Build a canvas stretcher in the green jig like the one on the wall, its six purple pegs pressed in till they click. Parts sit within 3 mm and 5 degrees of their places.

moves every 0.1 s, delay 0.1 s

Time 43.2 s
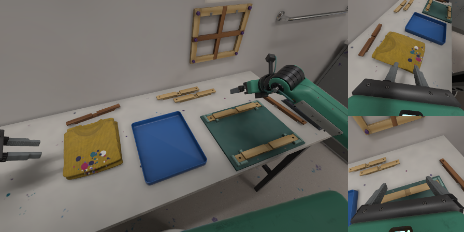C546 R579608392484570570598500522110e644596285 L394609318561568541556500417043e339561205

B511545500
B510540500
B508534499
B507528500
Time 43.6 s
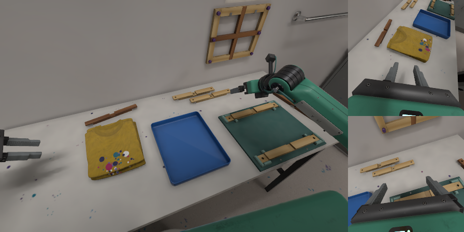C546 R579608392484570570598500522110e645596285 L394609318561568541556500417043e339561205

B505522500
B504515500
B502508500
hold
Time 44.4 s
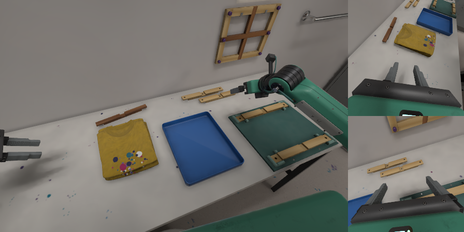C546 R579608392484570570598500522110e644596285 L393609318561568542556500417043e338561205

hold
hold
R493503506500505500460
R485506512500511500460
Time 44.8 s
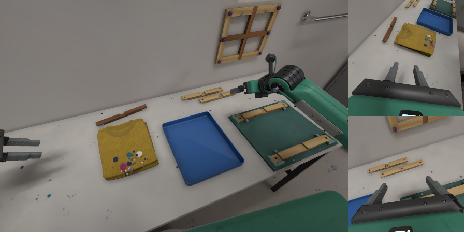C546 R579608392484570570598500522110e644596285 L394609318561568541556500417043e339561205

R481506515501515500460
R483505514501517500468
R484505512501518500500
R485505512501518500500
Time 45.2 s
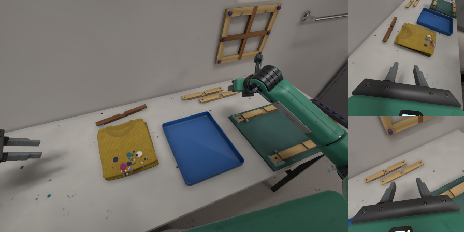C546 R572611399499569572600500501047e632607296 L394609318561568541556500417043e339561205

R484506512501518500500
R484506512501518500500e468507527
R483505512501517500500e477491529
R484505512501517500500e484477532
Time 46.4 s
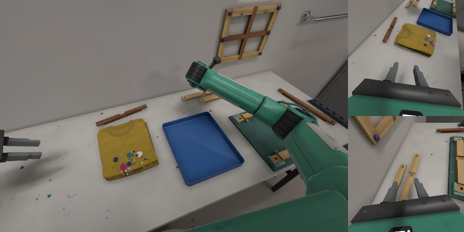C546 R550620415553567552570500428046e595597332 L394609318561568542556500417043e339560204

R483506510500518500500e457486517
R483506509500517499500e455485516
R482508510500516499500e454484513
R481511511501514500500e453483511
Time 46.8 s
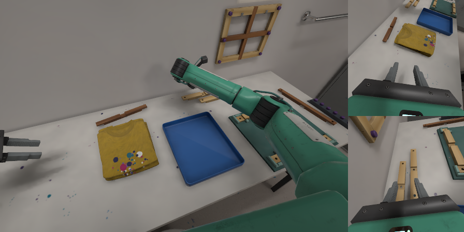C546 R543623420566566536548499412046e577591339 L394609318561568542556500417043e339560204

R486513508501508500500e465487507
R492514505e480493503
R498511502500500501500e490496502
R500507500e495497501
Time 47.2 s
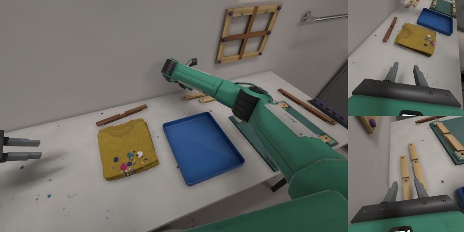C546 R537629424571565527536500407046e563586343 L394609318561568542556500417043e339560204

hold
hold
R501500499
hold
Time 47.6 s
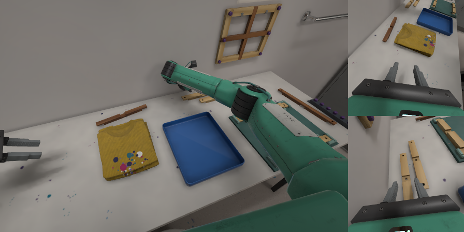C546 R536631424570566527536500407046e562585343 L394609318561568542556500417043e339560204

hold
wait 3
R502499499
hold
hold
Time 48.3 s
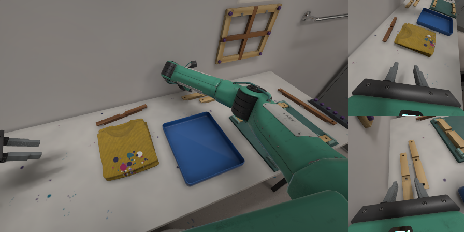C546 R536631424570566527536500407046e563585343 L394609318561568542556500417043e339560204

hold
R502507500e493500502
R502515501500500499500e491498501
R502517501e491496501
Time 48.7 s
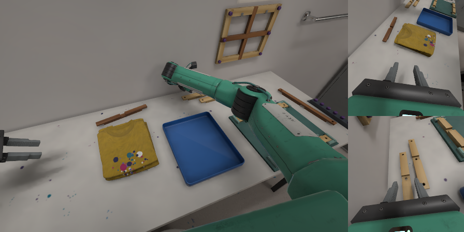C546 R537633424571566527536500407046e562585343 L394609318561568542556500417043e339560204

R502516501e491498501
R502512500e493500500
R502508499e494500500
R501503499
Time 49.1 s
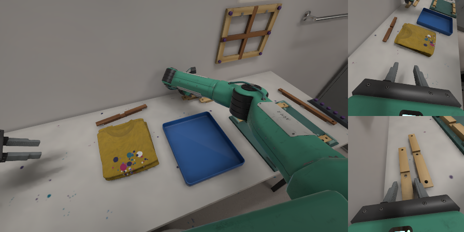C546 R537640425571565527536500407046e560584343 L394609318561568542556500417043e339560204

hold
hold
R501499499500500500460
R502499499500500500460
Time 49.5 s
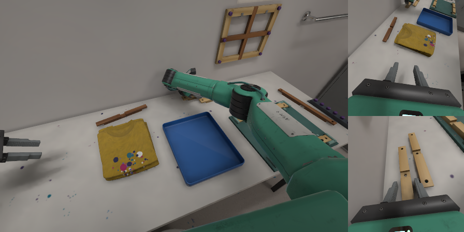C546 R537641425571565527536500407044e560584343 L394609318561568542556500417043e339560204

R501499499500500500466
hold
hold
hold
R502487499e501488503
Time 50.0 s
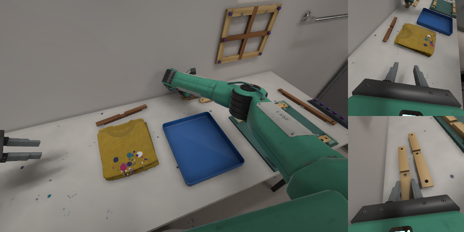C546 R537641425571565527536500407029e560584343 L394609318561568542556500417043e339560204

R504474498e508476505
R512464495500496501500e526469506
R522465490500492501500e544472502
R536476485500488500500
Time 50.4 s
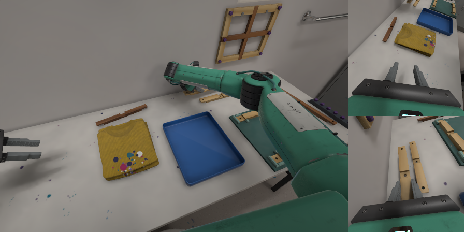C546 R540629424569565530540500408029e567574345 L394609317561568541556500417043e340560204

R545490482499484500500
R548498481499483500500
R548499480500483500500
R547499479500483500500
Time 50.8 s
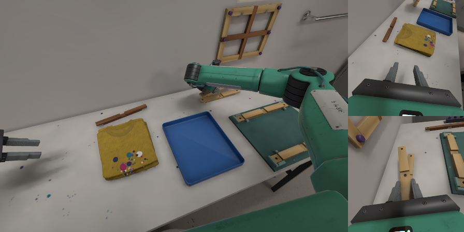C546 R558625416560565545560500420029e595568340 L394609318561568542556500417043e339560204

R547499479500482500500
R547500480500482500500
R546499480500483500500e555491456
R546499480500483500500e550490453
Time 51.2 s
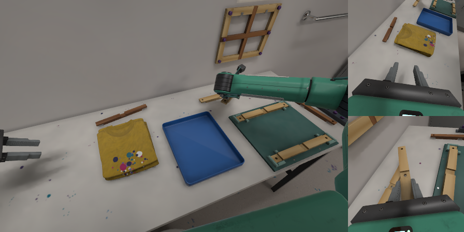C546 R578625407546565560580500440029e623565324 L394609318561568542556500417043e339560204

R545500479500483500500e547493448
R545500479500482500500e544499442
R545499479500482500500
R546499479500483500500
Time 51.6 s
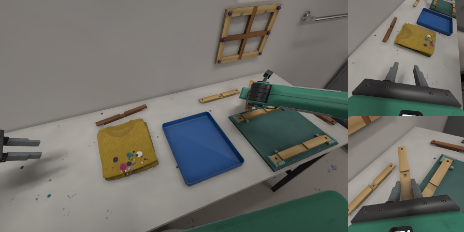C546 R598625398528566570593499463029e644562301 L394609318561568542556500417043e339560205

R545498479500483500500
R544499478500483500500
R544500478500482501500
R544500478499482501500
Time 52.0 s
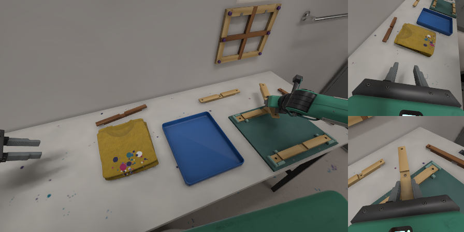C546 R617625389509566575599499489029e656560274 L393609318561568542556500417043e339561205

R542499478500483500500
R535499481500485500500
R528499485500488500500
R525499487500489500500
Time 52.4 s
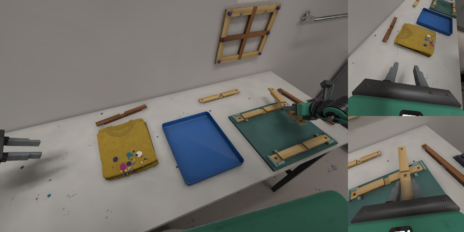C546 R634625380491566575599500512029e659556256 L393609318561568542556500417043e338561205

R524499486500490500500
R525499486501490500500
R527499486501490500500
R526501486500491500500
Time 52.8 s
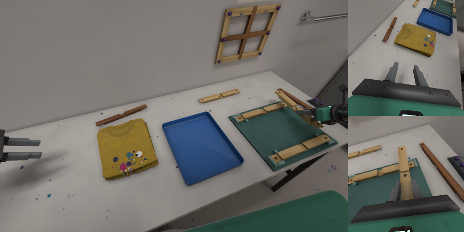C546 R646626374480566573596500526029e660554249 L393609318561568541556500417043e339561205

R524508486500493500500
R519513489501495500500
R511512494
R504508497
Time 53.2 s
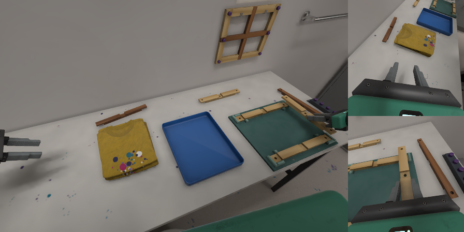C546 R656630369474565571594500535029e659559245 L393609318561568541556500417043e338561205

R500504498
hold
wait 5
R499498500
R498498500
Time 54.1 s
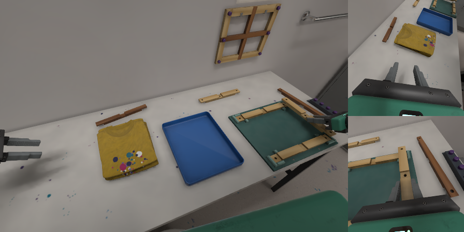C546 R656632369474565571594500535029e660559245 L393609318561568541556500417043e338561205

hold
hold
R501504496499500499500
R503509494498501498500
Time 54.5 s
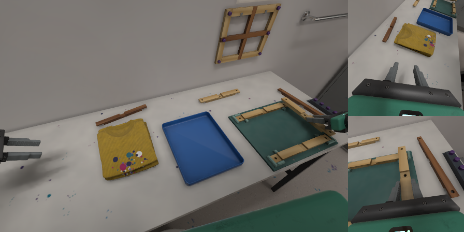C546 R656631369474566571594500535029e660559245 L393609318561568541556500417043e338561205

R502510496
R500508499
R499505501
R499502501
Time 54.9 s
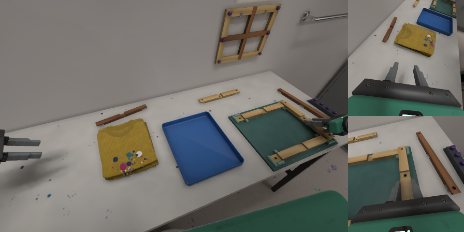C546 R657636368476567570594499534029e660559246 L393609318561568542556500417043e338561205

R500502500
R500503499501500501500
R500503499502500501500
R500503499
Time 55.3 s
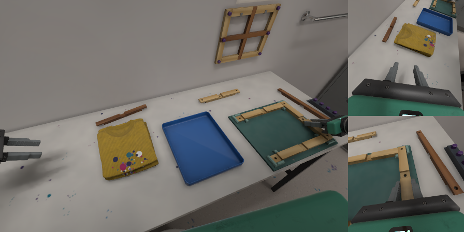C546 R656637369475566570594499534029e660560247 L393609318561568542556500417043e338561205

R500502499
hold
hold
R500500499500500500514
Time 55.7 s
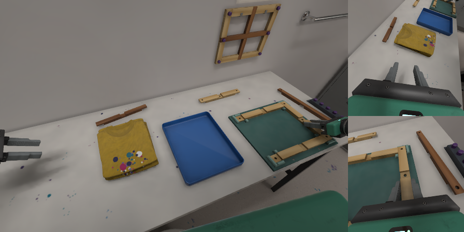C546 R657638369475565571594499534029e660561247 L393609318561568542556500417043e339561205

R500499499
hold
hold
R500498499
hold
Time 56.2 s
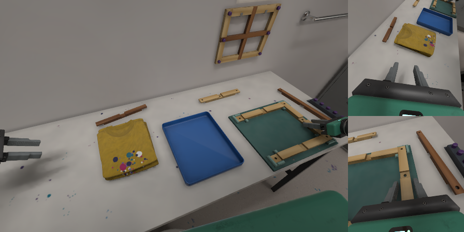C546 R657638368475565571594499534043e660561247 L393609318561568541556500417043e338561205

hold
hold
R498486500
R494473502500501500503
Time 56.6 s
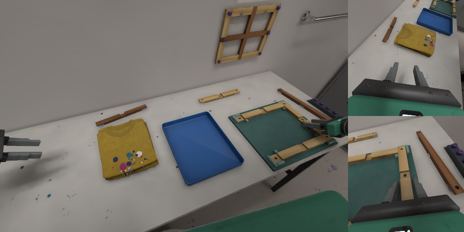C546 R657638368475565571594499534043e660561247 L393609318561568541556500417043e338561205

R485472507499506500500
R476477513499510499500e499479509
R474486514499511499500e499481514
R478494512499511500500
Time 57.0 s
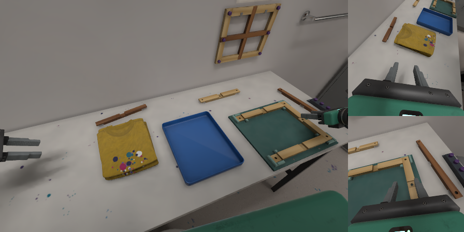C546 R649626373483566573597498525046e660553247 L393608318561568541556500417043e338561205

R481498510500510500500
R480500510500510500500
R478498513500512500500
R476498514500514500500
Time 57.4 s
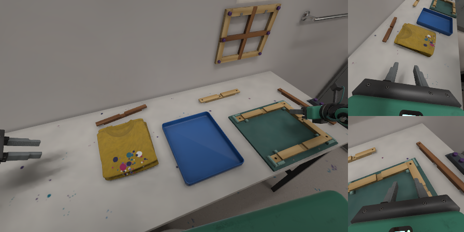C546 R640626378494567574600499510046e659550254 L393609318561568541556500417043e338561205

R472498516500515500500
R468498518500517500500
R466498519500519500500
R466498518499519500500
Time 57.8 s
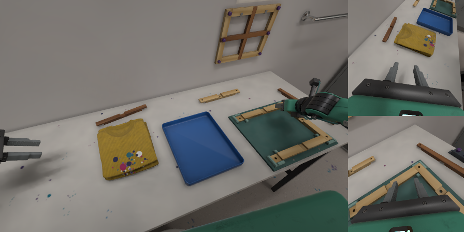C546 R627626386511568573599499486046e658556264 L393609318561568541556500417043e339561205

R465498518499518501500
R464499517499518501500
R465500517499518500500
R465499517499518500500
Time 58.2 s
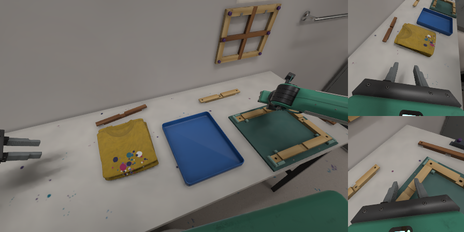C546 R611626394530569566591499460046e652563284 L393609318561568541556500417043e339561205

R465499517499518500500
R464499516499518500500e464512551
R464499516500518501500e461510548
R463499516500518501500e458510545
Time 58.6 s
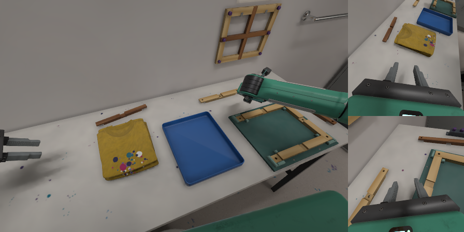C546 R595626402546570555577499436046e639570307 L394609318561568541556500417043e339560205

R463500516499517500500
R464499516499517500500
R464498517500518501500
R463499516500518501500e446502534
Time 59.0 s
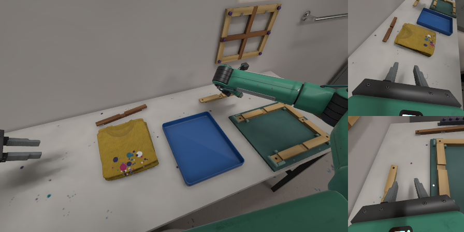C546 R579626410558571540557499418046e620574325 L394609318561568541556500417043e339560204

R463501515500515501500e447496530
R464502516500512501500e447500525
R472506513500508500500e456505517
R482510508500504500500e471506509
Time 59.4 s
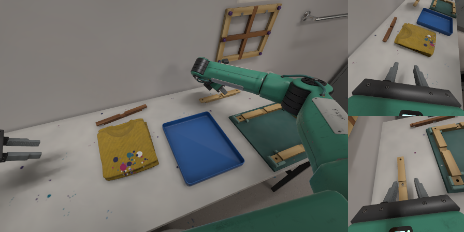C546 R564627417565572526538499408046e598575338 L394609318561568542556500417043e339560204

R492511503
R498509501
R501506500
hold
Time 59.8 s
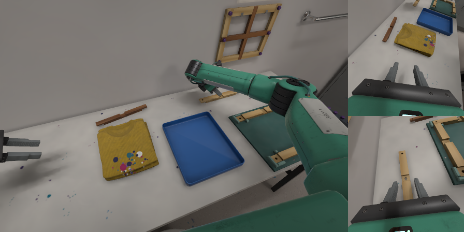C546 R560632419565572525536499407046e589577340 L394609318561568542556500417043e339560204

hold
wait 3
R502499499
hold
hold
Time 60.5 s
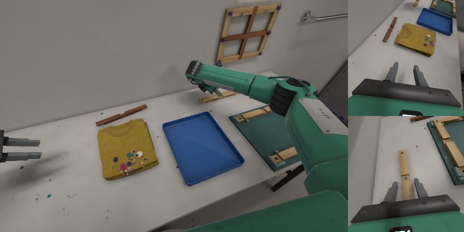C546 R560632419565572525536499407046e590577340 L394609318561568542556500417043e339560204

hold
R501507500
R502515501
R502517501501499501500
R501515500
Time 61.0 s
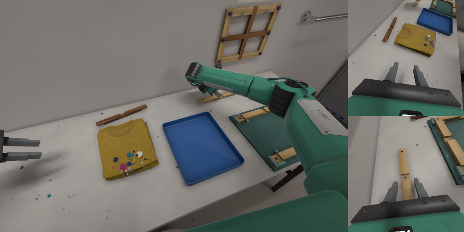C546 R561635419565572525536499407046e589579340 L394609318561568542556500417043e339560204

R501511499500500500500
R500508499
hold
hold
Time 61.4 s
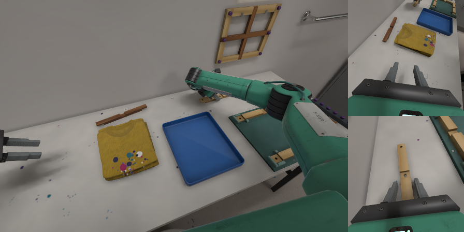C546 R560641420565572526537500407046e588581340 L394609318561568542556500417043e339560204

R501499499500500500460
R501499499500500500460
R501500499500500500469
hold
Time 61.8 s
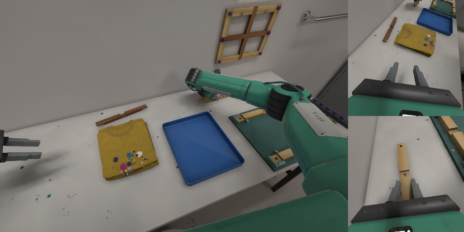C546 R560641419565572526537500407029e588581340 L394609318561568542556500417043e339560204

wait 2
R501487499
R502474498500499500500
R505466493500494500500
R508467486500488500500
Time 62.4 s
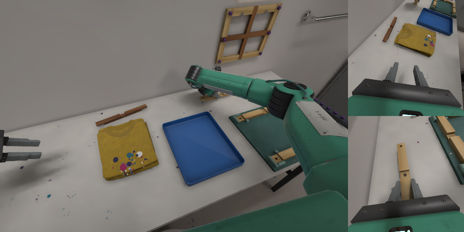C546 R561636419565572526537500407029e590579340 L394609318561568541556500417043e339560204

R512476480500484500500
R514488474500483500500
R515495471500482500500
R515498471500482500500
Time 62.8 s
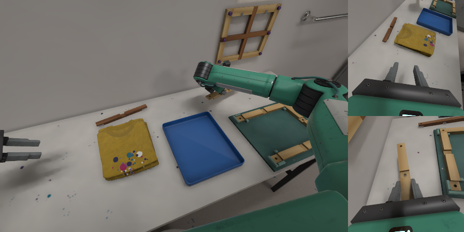C546 R565626411557572540557500418029e607573334 L394609318561568542556500417043e339560204

R515500471500483500500
R514500471500483500500
R514500471499482500500
R514500470499482500500e535490468
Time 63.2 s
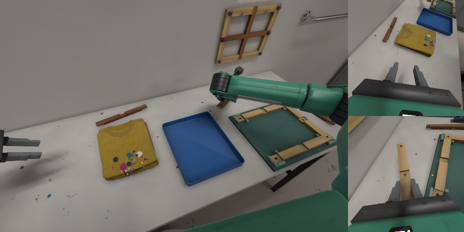C546 R570625398545571554577500436029e625571322 L394609318561568542556500417043e339560204

R514499470500482500500
R514499470500482500500
R514500470500482500500
R513500470500482500500
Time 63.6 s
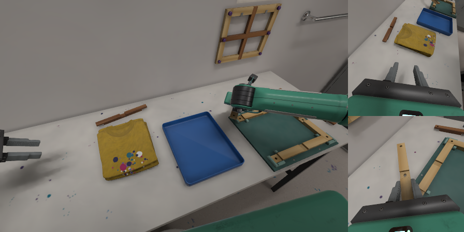C546 R576625385528572564592499460029e640567306 L394609318561568542556500417043e339560205

R513499470500482500500
R513499470500483500500
R513499469500482501500
R513500468500482501500
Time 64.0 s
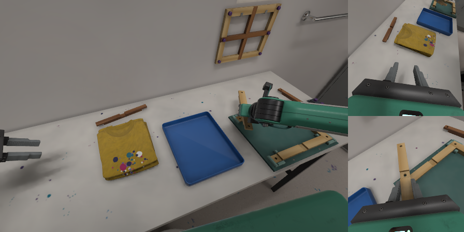C546 R582626372510572569599499486029e652563286 L393609318561568542556500417043e339561205

R513500468500482500500
R512500468500482500500
R513501468499482500500
R513502468499483500500e505486452
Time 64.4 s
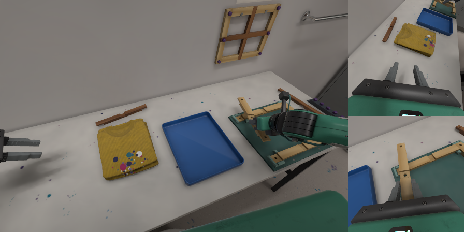C546 R587626359491572569599500514029e658556263 L393609318561568542556500417043e339561205

R512508471500487500500
R510514476501491500500
R506514486500495500500
R503510495
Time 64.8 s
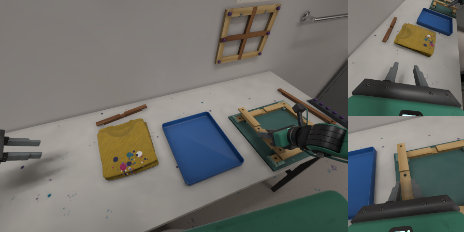C546 R592629346477572566594499534029e659551246 L393609318561568542556500417043e339561205

R501506498
R500502499
hold
hold
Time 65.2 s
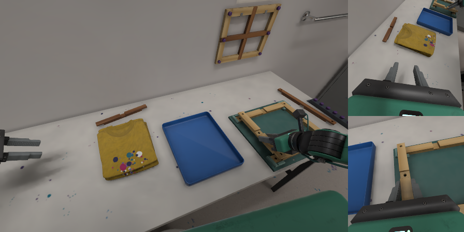C546 R593633345476572565594500535029e659551246 L393609318561568541556500417043e339561205

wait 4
R499500499
hold
R500499499
hold
hold
R499500499
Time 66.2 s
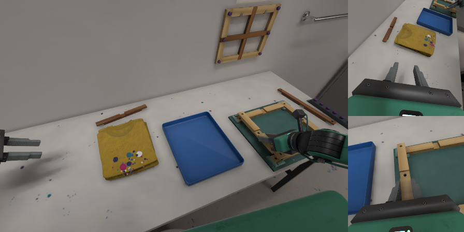C546 R592633345476572565594499535029e659551246 L393609318561568542556500417043e339561205

R497501498
R498503498499500499500
R499505498498500499500
R500506498
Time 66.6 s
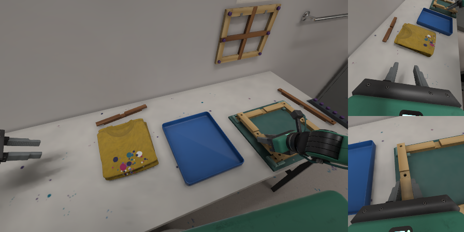C546 R592634345477573564594499535029e660552247 L393609318561568542556500417043e339561205

R501507499
R500505500
R499503501
R500503501501500500500
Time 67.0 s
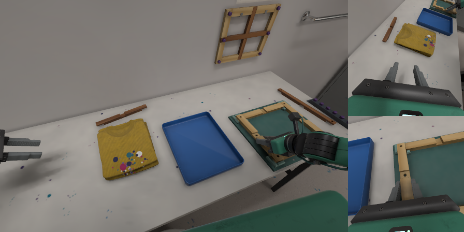C546 R591637345477573564594499535029e660552249 L393609318561568542556500417043e339561205

R500503500502500501500
R500503499
R500503498501500500500
hold
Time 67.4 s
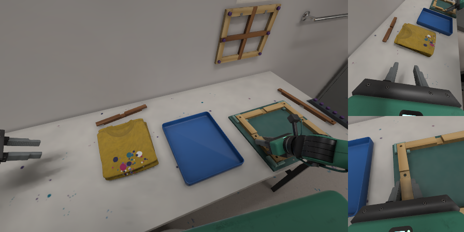C546 R591639345476572565594500535029e660553250 L393609318561568542556500417043e339561205

hold
hold
R500500499500500500514
R501499499
hold
